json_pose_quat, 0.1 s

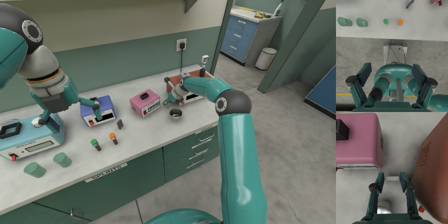R 702 -305 48, 53 19 -83, 33 -94 -1, 40. L 463 82 312, 0 0 -100, 0 -100 0, 96. Camera 133 -35 615, 62 -30 -72, -43 -90 0
{"right": {"position": [0.702, -0.305, 0.048], "rotation": [0.053, -0.942, -0.161, -0.288], "gripper": 0.040}, "left": {"position": [0.463, 0.082, 0.312], "rotation": [0.000, 1.000, 0.000, 0.000], "gripper": 0.096}}

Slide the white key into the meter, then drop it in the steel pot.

{"right": {"rotation": [0.054, -0.942, -0.165, -0.288], "gripper": 0.000}}
